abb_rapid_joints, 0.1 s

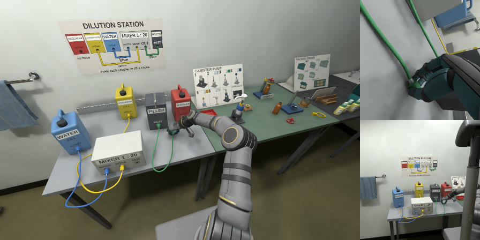R joints 39 60 45 76 8 36 -105, 626 8 15, 35 -2 -94, 27 96 8, 12, tips 12 26 105, 20 50 106, 5 51 105. Torso joints 497. Base. Camera 21 135 658, 73 -21 -65, -27 -96 0
MoveAbsJ [39.2,59.6,45.2,76.1,8.2,35.8,-104.7], vmax, fine, tool0;
g_MoveTo 12.0;
Set_thumb [12.0,25.7,104.5];
Set_index [20.1,49.9,105.9];
Set_middle [5.4,50.6,105.2];
Set_torso [496.9];
Set_base [0.0,0.0,0.0];

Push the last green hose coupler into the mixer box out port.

MoveAbsJ [39.6,58.3,45.5,77.0,8.4,36.1,-104.2], vmax, fine, tool0;
g_MoveTo 0.0;
Set_thumb [14.0,41.7,99.5];
Set_index [18.1,40.9,102.9];
Set_middle [5.4,43.6,102.2];
Set_base [-0.1,0.1,0.0];
